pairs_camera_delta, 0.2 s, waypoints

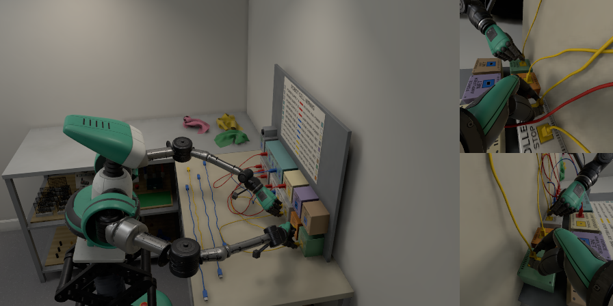R 254 363 1506, 69 55 46, -21 -46 86, 3, tips 15 34 124, 16 60 125, 7 44 64, -10 42 57, -21 42 52. L 216 268 1683, 69 55 48, -21 -48 85, 3, tips 15 -34 125, 16 -59 126, 7 -45 64, -10 -43 57, -22 -42 52. Base. Camera 1091, -1 -88 -48

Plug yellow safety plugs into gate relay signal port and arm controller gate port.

R: position x=+2 y=+1 z=+0 grip=-3 thumb thumb_x=+1 thumb_y=+13 thumb_z=-4 index index_x=+3 index_y=-13 index_z=-4 middle middle_x=+0 middle_y=+0 middle_z=-1 ring ring_x=+0 ring_y=+1 ring_z=-1 little little_x=+0 little_y=+0 little_z=-1 | L: position x=+1 y=+0 z=+1 grip=-3 thumb thumb_x=+2 thumb_y=-15 thumb_z=-5 index index_x=+3 index_y=+15 index_z=-5 middle middle_x=+0 middle_y=+0 middle_z=+0 ring ring_x=+0 ring_y=+0 ring_z=+0 little little_x=+0 little_y=+0 little_z=+0 | base forward=+0 left=+0 turn_left=+0.0
